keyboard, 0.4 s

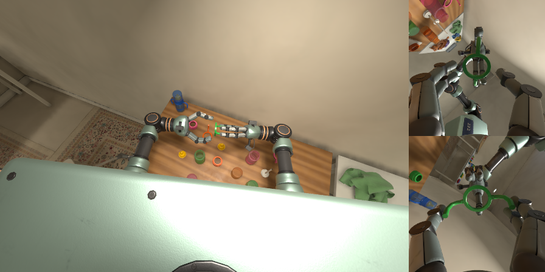R 79 585 307, -99 0 12, -8 -79 -61, 111, tips 0 -66 146, 12 67 146, -12 58 148. L 18 589 309, 99 0 -11, 8 -67 73, 71, tips 0 45 146, 12 -44 147, -12 -44 147. Base. Camera 874, 0 91 42, 100 0 0

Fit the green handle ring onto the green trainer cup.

R> x15 L> d20 r1 s3 x13 thumb 0 -5 0 index 0 3 0 middle 0 3 0
